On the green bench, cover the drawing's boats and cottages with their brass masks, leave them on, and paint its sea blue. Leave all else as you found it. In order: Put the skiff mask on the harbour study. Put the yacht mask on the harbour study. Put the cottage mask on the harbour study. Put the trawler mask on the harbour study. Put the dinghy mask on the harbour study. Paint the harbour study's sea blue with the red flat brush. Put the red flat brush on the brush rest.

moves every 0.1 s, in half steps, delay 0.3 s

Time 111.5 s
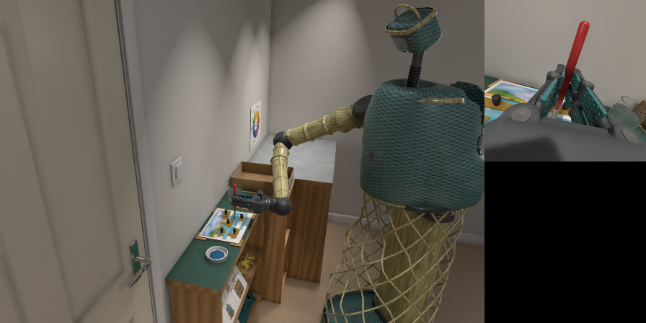C522 R495700617404500527527497596012e561659714

hold
hold
R501496504492500502500
R500492508488500503500
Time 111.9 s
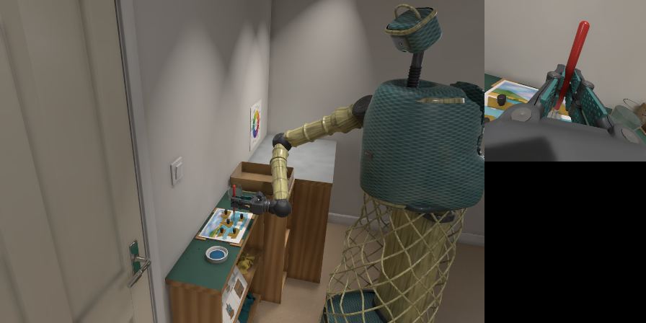C522 R494700615404500527527497596012e560659713

R483492511492500502500
R462496511
R455498511
R463500509
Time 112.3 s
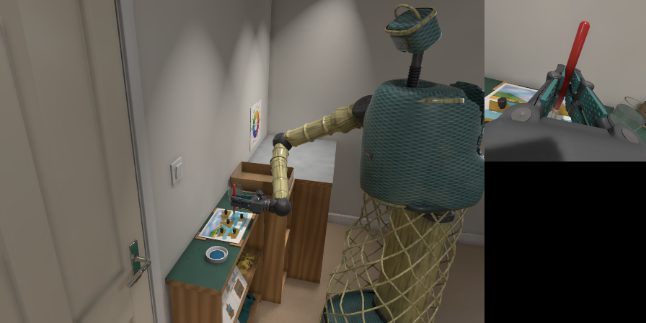C522 R493699617404500527527502596012e561658715

R482504503
R499510496
R501510483506500498500
R494504473510500497500
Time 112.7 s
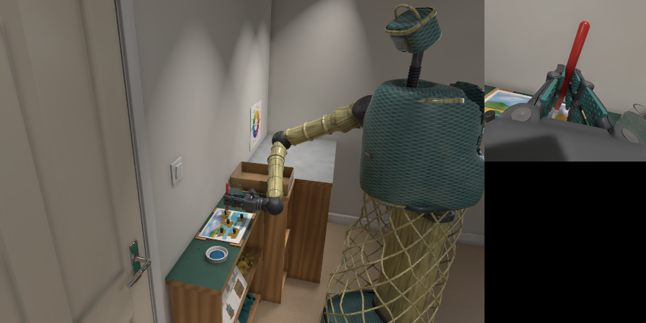C522 R485699619404500527527502596012e559657715

R495502475505498496500
R498500486
R506496498
R511494503
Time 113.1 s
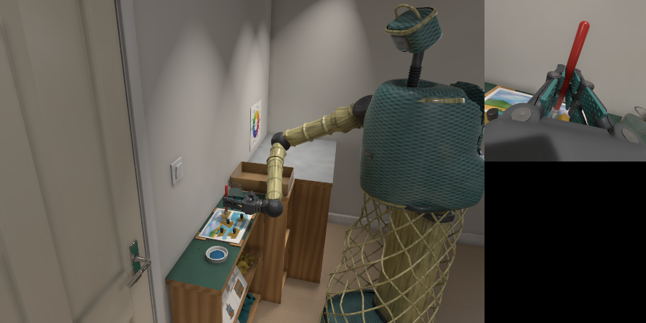C522 R485700615404499527527497596012e558657712

R511500501
R508508500
R509508508498502501500
R508506521
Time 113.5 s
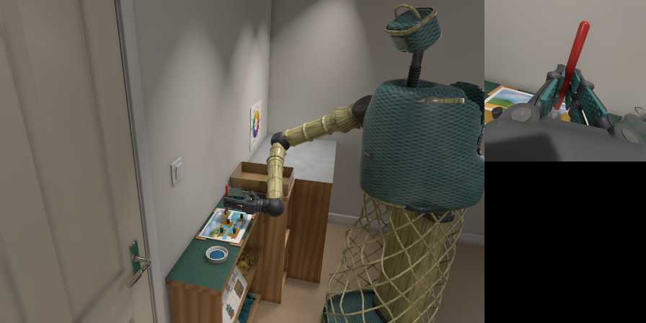C522 R486699615403500526526498596012e558657712

R510506528500500500500
R510506535
R511504536e519494530
R510504535
